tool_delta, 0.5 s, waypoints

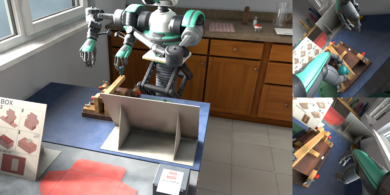R -316 575 1523, 0 100 0, -32 0 -95, 30, tips 15 24 125, 24 70 126, 6 69 125, -10 40 66, -21 39 60. L -147 612 1549, -1 100 1, 52 -1 86, 27, tips 15 -26 124, 24 -67 125, 6 -68 125, -10 -43 56, -22 -42 51. Base. Camera 1542, 0 46 89, 100 0 0

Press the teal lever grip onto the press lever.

R500500500500500500501t500500500i500500500m500499500r500500499l500500500 L500499509499501500485t502475492i498511497m500513495r500500500l501501501 B500500500
